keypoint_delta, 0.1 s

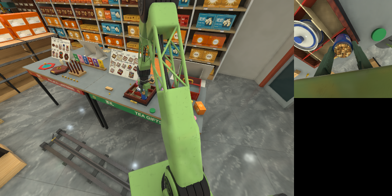R -26 659 743, 0 100 0, 67 0 -75, 51. Base. Head -16 43. Camera 745, 0 69 73, 100 0 0

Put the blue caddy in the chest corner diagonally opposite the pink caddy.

R500505500504501496496501505 B500500500
